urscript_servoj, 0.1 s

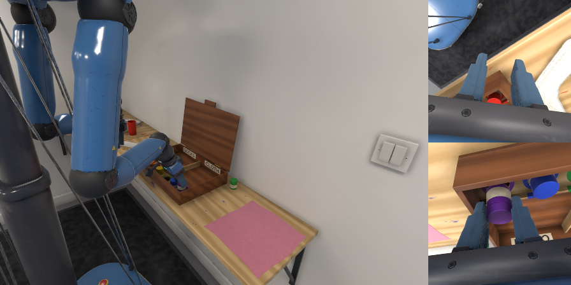R joints -23 -25 114 -15 -69 38, 349 -157 80, 40 -8 -91, 20 98 0, 33. L joints 11 -15 118 0 -103 -68, 333 265 126, 0 0 -100, 84 55 0, 34. Torso joints 827. Base. Camera -229 -744 627, 74 54 -40, 61 -79 5
servoj([-0.4074, -0.4420, 1.9835, -0.2560, -1.1968, 0.6657]) # right
rq_move(166) # right
servoj([0.1920, -0.2679, 2.0647, -0.0007, -1.7967, -1.1843]) # left
rq_move(162) # left
set_torso([0.827])
set_base([0.000, 0.000, 0.0000])

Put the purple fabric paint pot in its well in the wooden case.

servoj([-0.4069, -0.4386, 1.9766, -0.2552, -1.1975, 0.6644]) # right
rq_move(187) # right
set_base([0.000, 0.000, 0.0001])
